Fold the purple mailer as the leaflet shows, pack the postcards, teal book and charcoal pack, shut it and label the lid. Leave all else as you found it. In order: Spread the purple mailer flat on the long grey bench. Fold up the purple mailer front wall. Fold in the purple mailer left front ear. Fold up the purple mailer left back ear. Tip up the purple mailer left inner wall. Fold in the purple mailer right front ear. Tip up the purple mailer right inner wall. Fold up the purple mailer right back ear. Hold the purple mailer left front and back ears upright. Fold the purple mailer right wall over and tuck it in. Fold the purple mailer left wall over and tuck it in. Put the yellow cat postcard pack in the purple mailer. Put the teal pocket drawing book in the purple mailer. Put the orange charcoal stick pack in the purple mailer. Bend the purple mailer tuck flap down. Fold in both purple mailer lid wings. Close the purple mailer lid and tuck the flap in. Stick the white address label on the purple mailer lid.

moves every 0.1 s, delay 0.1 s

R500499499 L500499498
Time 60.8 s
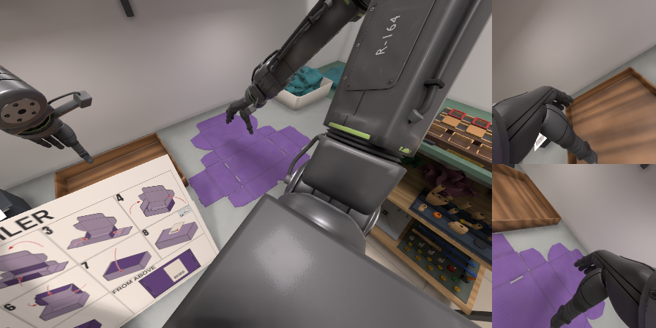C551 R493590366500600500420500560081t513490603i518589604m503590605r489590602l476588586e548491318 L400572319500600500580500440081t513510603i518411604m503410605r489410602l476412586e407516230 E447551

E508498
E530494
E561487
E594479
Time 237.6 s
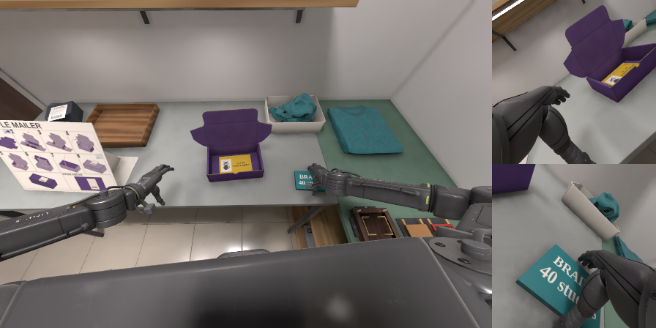C558 R571665333500600500507500600081t513476596i518601597m503602598r489603594l476600576e618577272 L430635313519596519493521402081t512522597i517399597m503398598r489397595l476402578e370561239 E494557

R500499499i500493504m500495503r500495503l500495504
Rt500504502i500494503m500493503r500496502l500496503
Rt500499499i500498501m500493503r500498501l500498502
R500499499t500502501
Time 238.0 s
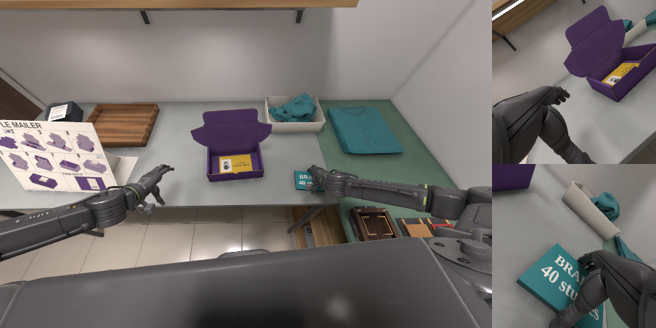C558 R571665333500600501507499600081t513486601i518594602m503598602r489594600l476592583e618577272 L430635314519596519493521402081t512522597i517399597m503398598r489397595l476402578e370561239 E494557

R500499498t500507502i500496501m500496500r500495501l501496503
R500499498t500512503i500494502m500495500r500499500l501500500
Rt500511503i500494502r500497501l500499500
R501498499t500510503i500494502m500497501r500496501l500499501
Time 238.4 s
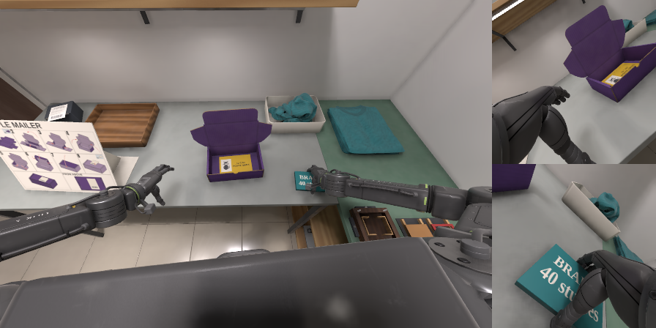C558 R571665333500600500507500600081t513489602i518591603m503595602r490590601l477588586e618577272 L430635314519596519493521402081t512522597i517399597m503398598r489397595l476402578e370561239 E494557

Rt500510503i500493503
Rt500512503i500492503r500496501
Rt500514503i500491503r500496501
Rt499515503i500489503m500497501l500499501
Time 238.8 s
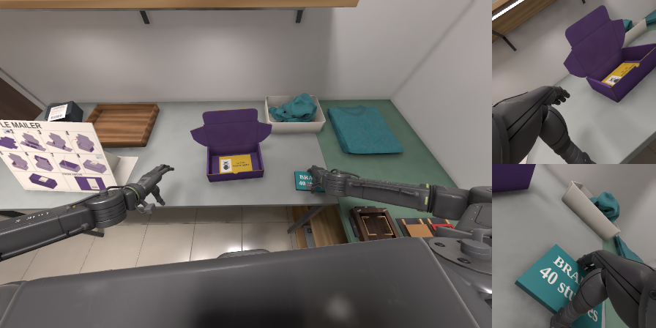C558 R571664333500600500507500600081t513490603i518592603m503592603r489590602l476587586e618577272 L430635314519596519493521402081t512522597i517399597m503398598r489397595l476402578e370561239 E494557

Rt499516503
Rt499518503i499488503r500495501
Rt500519503m500497500
Rt500520503i500487503
Rt500521503i500487504m500497501
Rt500523503i500486504r501494501
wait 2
R500494499
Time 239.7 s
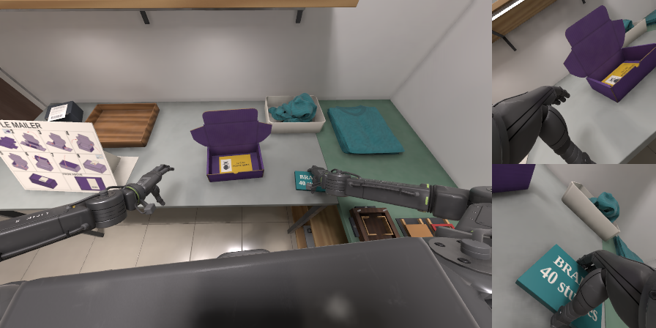C558 R571664333500600500507500600081t513491603i518591603m503591604r489590602l477585587e618577272 L430635314519596519493521402081t512522597i517399597m503398598r489397595l476402578e370561239 E494557

R500486499
R500469500
R500454499
R500442499
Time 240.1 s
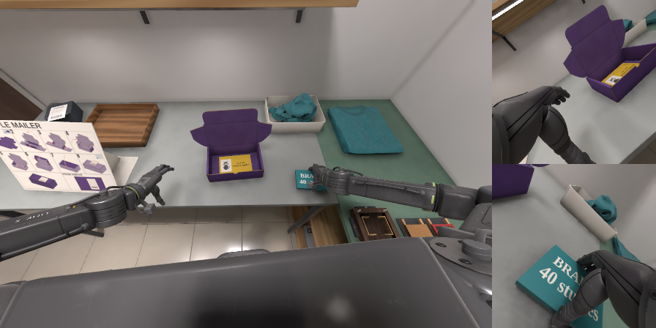C558 R571659333500600500507500600081t513491603i518591603m503591604r489590601l477585587e619575271 L430635313519596519493521402081t512522597i517399597m503398598r489397595l476402578e370561239 E494557

R500440499t498522503m501496500r501493502
R500455499
R500474499
R500489499
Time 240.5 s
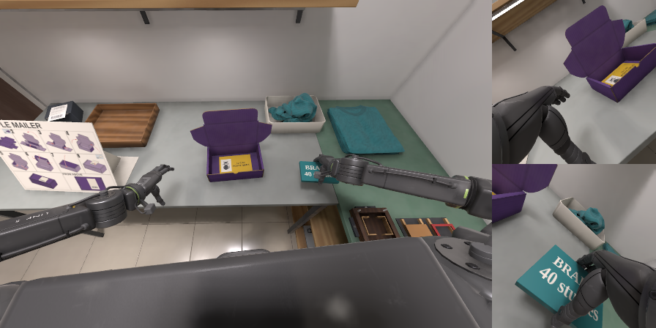C558 R571643333500600500507500600081t512490603i518591603m504590604r490590602l477585587e623566268 L430635314519596519493521402081t512522597i517399597m503398598r489397595l476402578e370561239 E494557

hold
hold
R500499499
R497499499
R480499502501499502500
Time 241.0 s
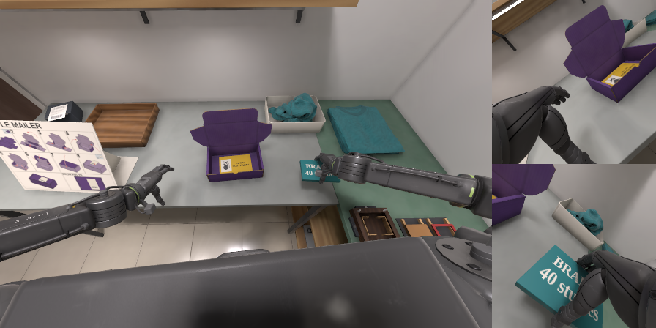C558 R571641333500600500507500600081t512490603i518591603m504590604r490590602l477585587e623565267 L430635314519596519493521402081t512522597i517399597m503398598r489397595l476402578e370561239 E494557

R460498506501498504500t500523504m500497501r500494502
R444497509502496505500
R437497510502496505500e477528534
R434497510502496505500e473529536
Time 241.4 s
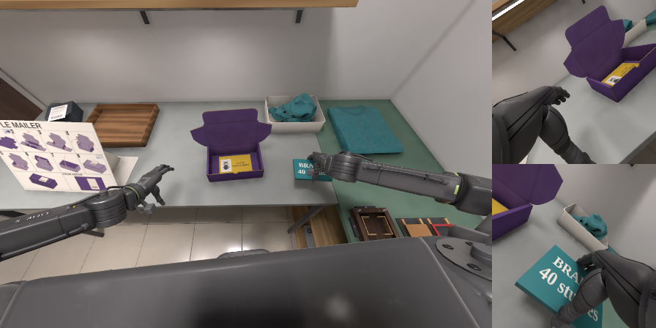C558 R561641335497600501505499600081t512490603i518591603m503590604r490590602l477585587e620570272 L430635314518596519493521402081t512522597i517399597m503398598r489397595l476402578e370561239 E494557

R434497509502496505500t501523503r500495501e469528537
R434496510502496505500
R434496510502495506500
R434496510503495506500
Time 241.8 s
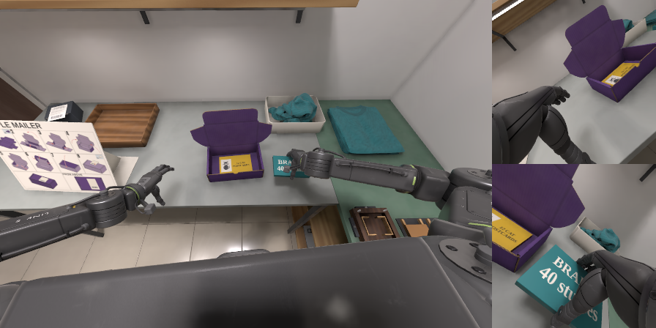C558 R541641338492600502501498600081t513490603i518591603m503590604r489589602l477585587e611579283 L430635313519596519493521402081t512522597i517399597m503398598r489397595l476402578e370561239 E494557

R434496510503495506500
R434497509503496506500e455522530
R434497509502496506500
R435497509502496505500
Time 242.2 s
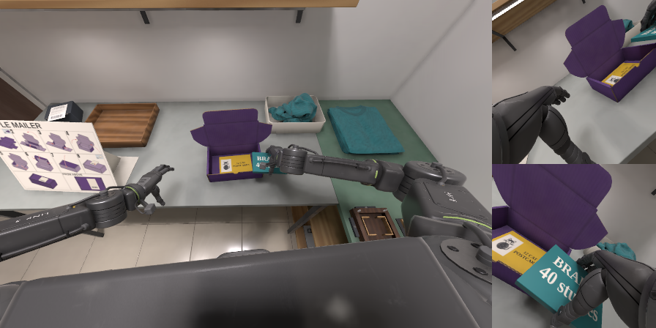C558 R520640342486599504496495600081t513490603i518591603m503590604r489589602l477585587e599587292 L430635313519596519493521402081t512522597i517399597m503398598r489397595l476402578e370561239 E494557

R435496510502496505500 L501499499
R435496510502496505500
R438496509502496506500e450511518
R455497506t499522503m499497500r501495501e464506513
